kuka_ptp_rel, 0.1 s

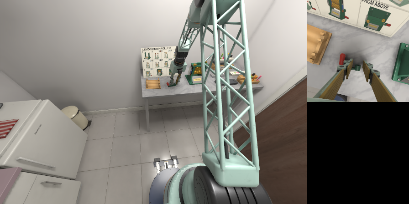R joints 8 50 95 -1 28 -16, 896 -120 28, 12 -2 -99, 14 -99 4, 42. Torso joints 166. Base. Camera 57 201 741, 64 -8 -76, -12 -99 0

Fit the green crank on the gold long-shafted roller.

GRIP(13.5)
